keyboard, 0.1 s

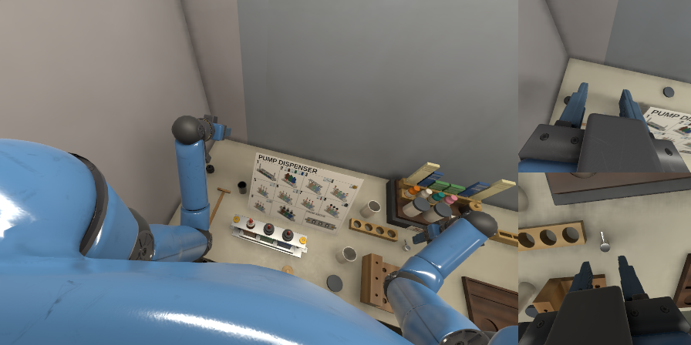R 631 791 176, 0 100 0, 97 0 -23, 42. L -141 537 514, 19 70 68, 96 0 -27, 51. Base. Head 18 58. Camera 1707, 0 85 53, 100 0 0

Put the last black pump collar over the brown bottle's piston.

R> f10 L> f10
